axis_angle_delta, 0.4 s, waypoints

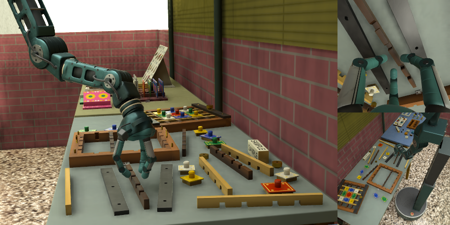R 410 -340 49, 0 0 -100, -54 84 0, 36, tips 0 -26 152, 23 14 152, -23 13 152. Base. Camera 272 -1560 438, 18 97 -19, 98 -19 -3

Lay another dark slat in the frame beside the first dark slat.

position: 0.2 0.0 -1.9; rotation: 0.34 -0.57 -0.75 0.2; gripper: 2.6; thumb: 0.0 0.6 0.1; index: -0.5 -0.3 0.1; middle: 0.3 -0.2 0.0
